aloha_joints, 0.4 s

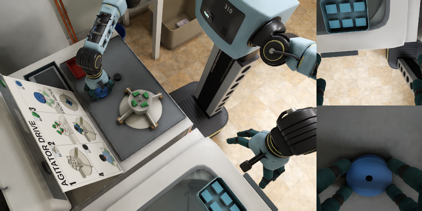R joints 80 12 -93 53 85 -80 -143, 586 -88 28, 0 0 -100, -100 -8 0, 43, tips 19 -29 131, 19 29 131, -19 29 131, -19 -30 131. L joints 24 114 -9 107 -63 99 -78, 350 451 299, 0 0 -100, 0 -100 0, 112, tips 19 66 131, 19 -66 131, -19 -66 131, -19 66 131. Torso joints 755. Base. Camera 648 421 882, -25 -35 -90, -86 51 4
[0.426, 1.994, -0.149, 1.869, -1.106, 1.735, -1.356, 1.00, 0.019, 0.066, 0.131, 0.019, -0.066, 0.131, -0.019, -0.066, 0.131, -0.019, 0.066, 0.131, 1.404, 0.211, -1.619, 0.919, 1.491, -1.402, -2.502, 0.38, 0.019, -0.029, 0.131, 0.019, 0.029, 0.131, -0.019, 0.029, 0.131, -0.019, -0.030, 0.131, 0.755, 0.000, 0.000, 0.000]

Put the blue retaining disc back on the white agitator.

[0.428, 1.994, -0.150, 1.870, -1.106, 1.735, -1.357, 1.00, 0.019, 0.066, 0.131, 0.019, -0.066, 0.131, -0.019, -0.066, 0.131, -0.019, 0.066, 0.131, 1.433, 0.229, -1.602, 0.959, 1.496, -1.439, -2.484, 0.25, 0.019, -0.025, 0.130, 0.019, 0.021, 0.129, -0.019, 0.021, 0.129, -0.019, -0.022, 0.130, 0.755, 0.000, 0.000, 0.000]
